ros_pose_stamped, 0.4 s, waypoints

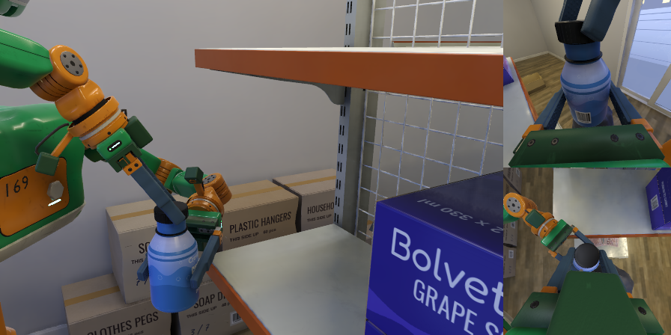R 346 29 162, 43 34 -84, 62 -78 0, 47. L 346 12 62, 8 -97 -23, -100 -9 2, 71. Camera 618 -449 385, -29 91 -29, 95 30 0
right_pose: {position: {x: 0.3461, y: 0.0292, z: 0.1617}, orientation: {x: -0.905, y: -0.315, z: -0.269, w: 0.093}}
right_gripper: {position: 0.0466}
left_pose: {position: {x: 0.3459, y: 0.0122, z: 0.0619}, orientation: {x: 0.583, y: -0.525, z: 0.452, w: 0.425}}
left_gripper: {position: 0.0708}

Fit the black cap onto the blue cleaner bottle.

right_pose: {position: {x: 0.3461, y: 0.0292, z: 0.1557}, orientation: {x: -0.905, y: -0.315, z: -0.269, w: 0.093}}
right_gripper: {position: 0.0367}
left_pose: {position: {x: 0.3459, y: 0.0125, z: 0.0615}, orientation: {x: 0.583, y: -0.525, z: 0.452, w: 0.425}}
left_gripper: {position: 0.0609}
